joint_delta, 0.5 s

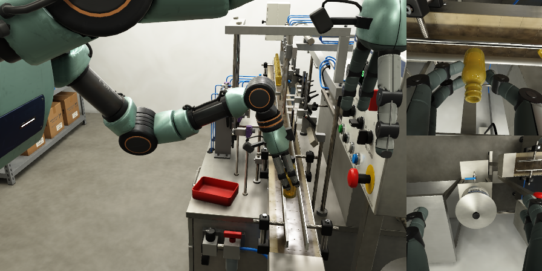R joints 105 -23 5 6 -109 -66, 634 11 593, 0 0 -100, 0 100 0, 126, tips 0 -75 146, 12 74 147, -12 74 147. L joints 21 27 95 28 -93 -88, 589 387 288, 38 -1 -93, 1 100 -1, 25, tips 0 22 146, 12 -22 147, -12 -19 146. Torso joints 830. Camera 498 -450 759, -14 91 -40, 99 15 0

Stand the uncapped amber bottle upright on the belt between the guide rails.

R500499500500500501500 L514431504431479496485t500491497i500509497m500505499
